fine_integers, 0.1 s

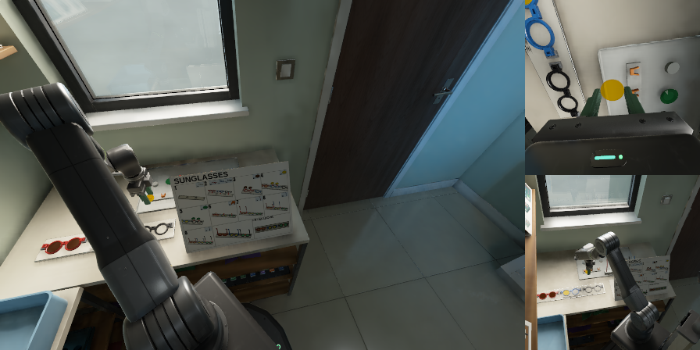R 625 -128 77, 0 0 -100, 80 -60 1, 43. Base. Head -46 45. Camera -111 -59 777, 49 -51 -71, -72 -69 0
62472,-12842,7749,28036,14054,24,4267,0,0,0,-8059,7893

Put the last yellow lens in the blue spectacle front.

61224,-6535,7257,27960,14318,-17,3963,1,2,3,-8059,7893
